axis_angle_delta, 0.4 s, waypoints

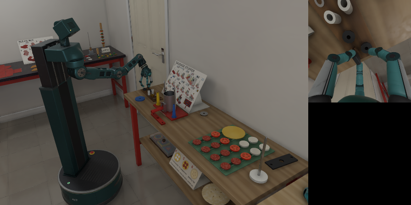R 407 498 52, -1 0 -100, -95 31 1, 39, tips 0 -21 155, 30 17 152, -24 14 154. Base. Camera 1052 -1375 906, -27 85 -46, 96 27 -5

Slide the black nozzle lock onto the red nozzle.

position: 1.3 -2.5 5.4; rotation: 0.68 -0.47 -0.56 0.1; gripper: 2.4; thumb: 0.0 0.7 -0.2; index: 0.0 0.0 0.0; middle: 0.6 -0.3 -0.2
base: 0.0 0.0 0.0
